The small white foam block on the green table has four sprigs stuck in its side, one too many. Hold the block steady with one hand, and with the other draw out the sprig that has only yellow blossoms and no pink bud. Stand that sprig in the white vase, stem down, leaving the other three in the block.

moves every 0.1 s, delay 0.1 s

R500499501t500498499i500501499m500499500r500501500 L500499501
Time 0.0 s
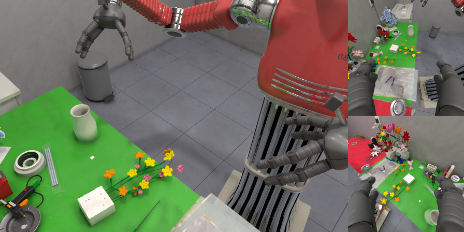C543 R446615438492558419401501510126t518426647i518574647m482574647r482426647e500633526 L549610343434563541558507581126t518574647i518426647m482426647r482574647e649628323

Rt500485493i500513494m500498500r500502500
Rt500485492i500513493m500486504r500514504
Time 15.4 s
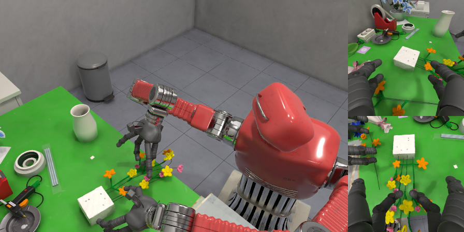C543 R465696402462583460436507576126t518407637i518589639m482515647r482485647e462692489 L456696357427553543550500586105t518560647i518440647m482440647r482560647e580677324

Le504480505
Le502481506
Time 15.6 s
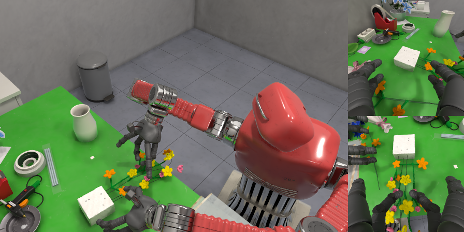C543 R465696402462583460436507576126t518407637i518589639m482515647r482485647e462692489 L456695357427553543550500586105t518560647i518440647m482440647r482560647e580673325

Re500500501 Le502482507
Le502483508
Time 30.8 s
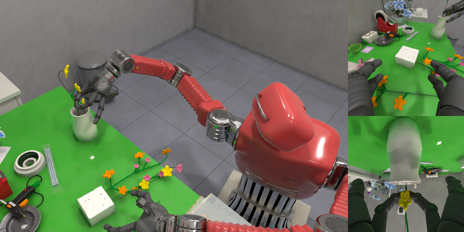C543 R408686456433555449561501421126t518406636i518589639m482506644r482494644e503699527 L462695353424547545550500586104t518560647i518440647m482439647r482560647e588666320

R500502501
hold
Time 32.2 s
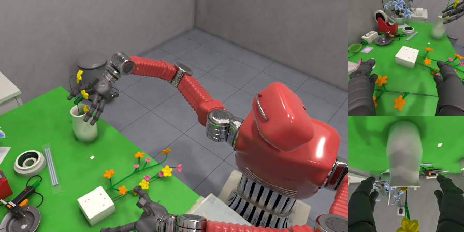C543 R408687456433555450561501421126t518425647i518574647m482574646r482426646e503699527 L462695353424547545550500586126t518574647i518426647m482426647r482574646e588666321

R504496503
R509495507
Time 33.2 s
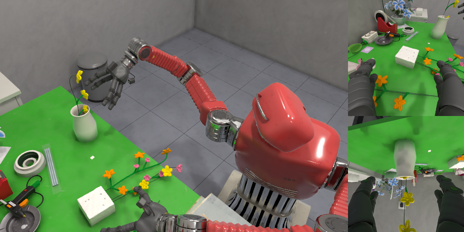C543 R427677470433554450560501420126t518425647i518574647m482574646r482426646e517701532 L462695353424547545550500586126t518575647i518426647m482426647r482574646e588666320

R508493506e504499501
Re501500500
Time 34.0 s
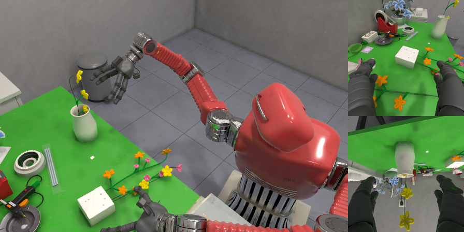C543 R429675471433555450561501421126t518425647i518574647m482574646r482426646e518701533 L462695353424547545550500586126t518575647i518426647m482426647r482574646e588666320

hold
hold
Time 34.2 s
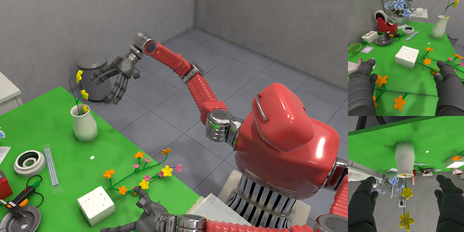C543 R429675471433555450561501421126t518425647i518574647m482574646r482426646e518701533 L462695353424547545550500586126t518575647i518426647m482426647r482574646e588666320

hold
hold
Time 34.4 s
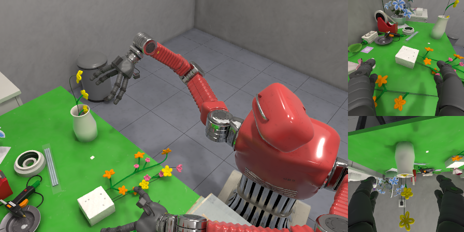C543 R429675471433555450561501421126t518425647i518574647m482574646r482426646e518701533 L462695353424547545550500586126t518575647i518426647m482426647r482574646e588666320

done
